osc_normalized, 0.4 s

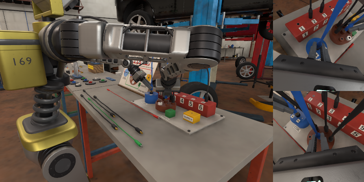R 514 -153 99, 53 47 -71, 66 -75 1, 14. L 558 4 104, 37 -61 -70, -86 -52 0, 14. Base. Camera -126 -638 355, 64 72 -28, 75 -67 -1

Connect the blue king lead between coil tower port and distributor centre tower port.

[0.000, 0.001, -0.035, 0.002, 0.004, 0.000, 1.00, 0.000, -0.003, -0.037, 0.000, 0.000, 0.000, 1.00, 0.000, 0.000, 0.000]
